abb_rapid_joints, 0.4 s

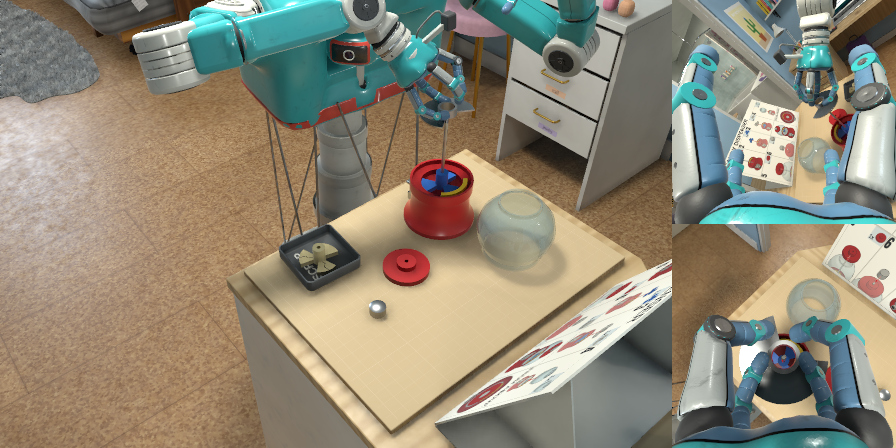R joints 102 64 -69 121 -97 55 -3, 466 -67 268, 50 53 -69, 19 -84 -51, 35, tips 0 -20 120, 16 0 119, 0 28 122, -28 0 122. L joints 57 31 12 133 -95 80 -76, 375 118 409, 35 -93 -7, -94 -35 0, 126, tips 0 73 123, 73 0 123, 0 -73 123, -73 0 123. Torso joints 377. Camera 1170 -707 863, -64 37 -68, 53 85 -4
T_ROB_R: MoveAbsJ [101.6,64.0,-69.3,121.2,-96.6,55.1,-3.1], vmax, fine, tool0;
T_ROB_R: g_MoveTo 34.5;
T_ROB_R: Set_thumb [0.0,-20.4,119.7];
T_ROB_R: Set_index [15.7,0.0,118.7];
T_ROB_R: Set_middle [0.0,27.6,122.3];
T_ROB_R: Set_ring [-27.8,0.0,122.2];
T_ROB_L: MoveAbsJ [56.9,31.0,11.8,132.5,-95.4,80.3,-76.3], vmax, fine, tool0;
T_ROB_L: g_MoveTo 126.1;
T_ROB_L: Set_thumb [0.0,72.7,123.1];
T_ROB_L: Set_index [72.8,0.0,123.1];
T_ROB_L: Set_middle [0.0,-72.8,123.1];
T_ROB_L: Set_ring [-72.8,0.0,123.1];
Set_torso [376.9];

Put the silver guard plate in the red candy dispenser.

T_ROB_R: MoveAbsJ [99.2,64.3,-69.7,121.9,-97.7,53.0,-5.1], vmax, fine, tool0;
T_ROB_R: g_MoveTo 19.1;
T_ROB_R: Set_index [15.4,0.0,118.2];
T_ROB_R: Set_middle [0.0,14.8,118.1];
T_ROB_R: Set_ring [-15.3,0.0,118.2];
T_ROB_L: MoveAbsJ [56.9,30.9,11.7,132.5,-95.5,80.3,-76.3], vmax, fine, tool0;
